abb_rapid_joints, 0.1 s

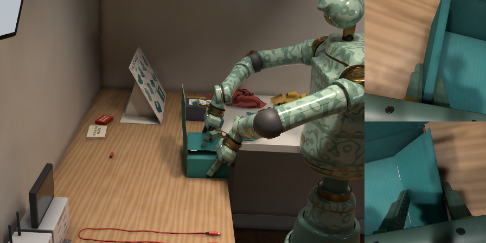R joints 75 33 -95 96 78 -79 88, 513 -134 53, 31 5 -95, 10 -99 -3, 51. L joints 78 21 -111 100 61 -85 128, 487 81 26, 52 6 -85, 10 -99 -1, 9. Torso joints 400. Base. Camera 565 1711 874, 2 -93 -37, -100 -4 4
T_ROB_R: MoveAbsJ [74.8,33.1,-94.7,95.8,77.7,-79.0,87.8], vmax, fine, tool0;
T_ROB_R: g_MoveTo 51.3;
T_ROB_L: MoveAbsJ [78.3,20.7,-111.5,99.5,60.6,-85.1,128.5], vmax, fine, tool0;
T_ROB_L: g_MoveTo 8.9;
Set_torso [400.1];
Set_base [0.0,0.0,0.0];

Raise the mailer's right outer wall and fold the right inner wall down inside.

T_ROB_R: MoveAbsJ [70.8,34.6,-96.3,100.1,58.9,-76.7,96.7], vmax, fine, tool0;
T_ROB_R: g_MoveTo 47.8;
T_ROB_L: MoveAbsJ [77.9,20.2,-111.9,99.4,59.7,-86.0,129.5], vmax, fine, tool0;
T_ROB_L: g_MoveTo 0.0;
Set_base [0.0,0.1,0.0];
